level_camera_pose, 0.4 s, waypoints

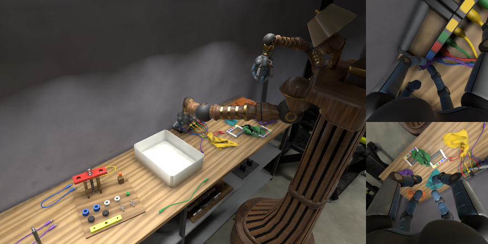R 600 684 1682, 0 100 0, -79 -1 62, 44, tips 0 -32 178, 31 0 179, 0 31 178, -32 0 179. L 55 1129 1650, -11 98 18, 84 -1 54, 163, tips 0 148 155, 15 0 177, 0 -34 132, -13 0 177. Base. Camera 1170, 3 54 84, 100 -5 0
R650671671500600500421499562044t500500500i500500500m500500500r500500500 L514782662489598518584499554163t500500500i500500500m500500500r500500500 B500500500

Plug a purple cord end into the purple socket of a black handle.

R650671671500600501421499562044 L514784662489598518584499554163i490500495r509500495
